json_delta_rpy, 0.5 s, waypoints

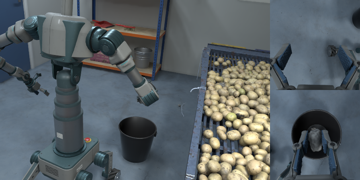R 555 -213 529, 50 32 -81, 52 -85 -1, 29. L 272 456 507, 55 -18 -82, -3 -98 19, 96. Base. Camera -922 -782 1363, 83 35 -43, 42 -90 7

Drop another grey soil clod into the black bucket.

{"right": {"position": {"x": 23.7, "y": 14.9, "z": -107.8}, "rotation": {"roll": -0.8, "pitch": 0.6, "yaw": -1.1}, "grip": 0.00}, "left": {"position": {"x": 0.0, "y": -0.1, "z": -0.1}, "rotation": {"roll": -0.1, "pitch": 0.0, "yaw": 0.0}}}
